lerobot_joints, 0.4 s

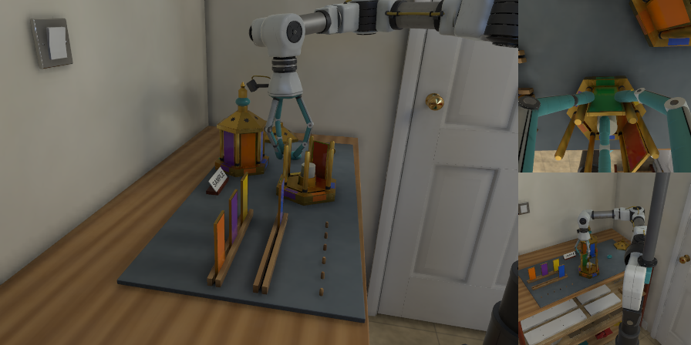R joints 99 83 -106 95 -87 85 -8, 429 -464 114, -5 5 -100, -94 -34 3, 34, tips 0 -23 199, 20 11 199, -20 12 199. Torso joints 417. Base. Camera 915 326 441, -42 -82 -38, -89 45 2
{"j1.pos": 99.4, "j2.pos": 82.8, "j3.pos": -105.8, "j4.pos": 95.4, "j5.pos": -86.7, "j6.pos": 84.7, "j7.pos": -7.8, "grip.pos": 19, "thumb_x.pos": 0.0, "thumb_y.pos": -23.1, "thumb_z.pos": 199.1, "index_x.pos": 19.9, "index_y.pos": 11.2, "index_z.pos": 199.1, "middle_x.pos": -20.2, "middle_y.pos": 11.9, "middle_z.pos": 199.4, "t1.pos": 416.5, "forward.pos": 0.0, "left.pos": 0.0, "turn_left.pos": 0.0}

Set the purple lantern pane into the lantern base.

{"j1.pos": 103.2, "j2.pos": 76.0, "j3.pos": -100.5, "j4.pos": 92.4, "j5.pos": -84.6, "j6.pos": 93.0, "j7.pos": -3.8, "grip.pos": 19, "thumb_x.pos": 0.0, "thumb_y.pos": -23.2, "thumb_z.pos": 199.1, "index_x.pos": 20.0, "index_y.pos": 11.3, "index_z.pos": 199.0, "middle_x.pos": -20.6, "middle_y.pos": 12.2, "middle_z.pos": 199.1, "t1.pos": 416.6, "forward.pos": 0.1, "left.pos": 0.0, "turn_left.pos": 0.0}
